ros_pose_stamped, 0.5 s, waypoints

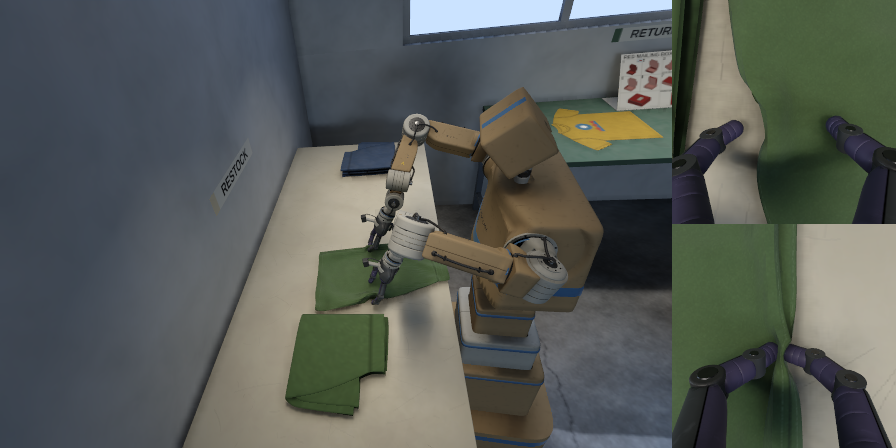R 474 -126 818, 41 13 -91, 18 -98 -6, 0, tips 0 -11 144, 0 6 143. L 440 95 826, 42 5 -91, 22 -97 5, 74, tips 0 46 146, 0 -45 146. Base. Camera 307 896 1790, 21 -75 -63, -98 -18 -11
right_pose: {position: {x: 0.4742, y: -0.1255, z: 0.8178}, orientation: {x: -0.973, y: -0.083, z: -0.212, w: 0.047}}
right_gripper: {position: 0.0004}
right_thumb: {thumb_x: 0.0000, thumb_y: -0.0114, thumb_z: 0.1441}
right_index: {index_x: 0.0000, index_y: 0.0056, index_z: 0.1428}
left_pose: {position: {x: 0.4397, y: 0.0950, z: 0.8261}, orientation: {x: 0.970, y: 0.112, z: 0.217, w: 0.001}}
left_gripper: {position: 0.0741}
left_thumb: {thumb_x: 0.0000, thumb_y: 0.0460, thumb_z: 0.1461}
left_index: {index_x: 0.0000, index_y: -0.0447, index_z: 0.1464}
base: {forward: 0.0000, left: 0.0000, turn_left: 0.000}

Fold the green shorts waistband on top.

right_pose: {position: {x: 0.4746, y: -0.1254, z: 0.8176}, orientation: {x: -0.973, y: -0.082, z: -0.212, w: 0.047}}
right_gripper: {position: 0.0000}
right_thumb: {thumb_x: 0.0000, thumb_y: 0.0147, thumb_z: 0.1283}
right_index: {index_x: 0.0000, index_y: -0.0272, index_z: 0.1199}
left_pose: {position: {x: 0.4408, y: 0.0940, z: 0.8212}, orientation: {x: 0.969, y: 0.108, z: 0.220, w: 0.004}}
left_thumb: {thumb_x: 0.0000, thumb_y: 0.0459, thumb_z: 0.1462}
left_index: {index_x: 0.0000, index_y: -0.0448, index_z: 0.1463}
base: {forward: -0.0001, left: -0.0003, turn_left: 0.001}
